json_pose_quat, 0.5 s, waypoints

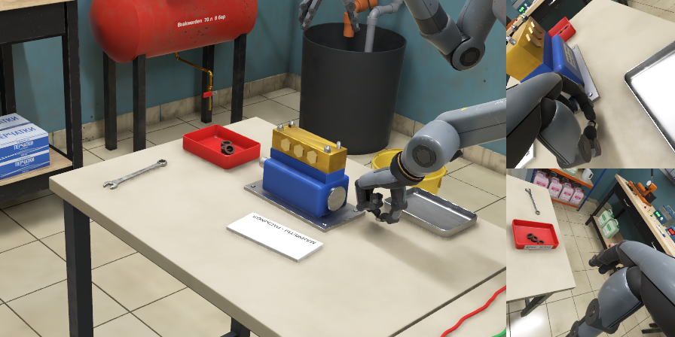R 480 -174 263, 0 0 -100, 100 0 0, 96, tips 17 -13 122, 29 106 123, 6 107 125, -18 107 121. L 392 313 21, -1 -1 -100, -73 68 0, 1, tips 17 -33 108, 25 -56 109, 6 -45 64, -13 -42 57. Base. Camera 634 1745 787, 0 -90 -43, -100 -3 5
{"right": {"position": [0.480, -0.174, 0.263], "rotation": [0.000, -0.707, -0.707, 0.000], "gripper": 0.096, "thumb": [0.017, -0.013, 0.122], "index": [0.029, 0.106, 0.123], "middle": [0.006, 0.107, 0.125], "ring": [-0.018, 0.107, 0.121]}, "left": {"position": [0.392, 0.313, 0.021], "rotation": [0.007, 0.400, -0.916, 0.004], "gripper": 0.001, "thumb": [0.017, -0.033, 0.108], "index": [0.025, -0.056, 0.109], "middle": [0.006, -0.045, 0.064], "ring": [-0.013, -0.042, 0.057]}, "base": [0.000, 0.000, 0.000]}

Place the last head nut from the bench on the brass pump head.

{"right": {"position": [0.480, -0.175, 0.263]}, "left": {"position": [0.421, 0.297, 0.128], "rotation": [0.008, 0.550, -0.835, 0.002], "thumb": [0.018, -0.037, 0.105], "index": [0.025, -0.052, 0.107]}, "base": [0.000, 0.000, -0.001]}
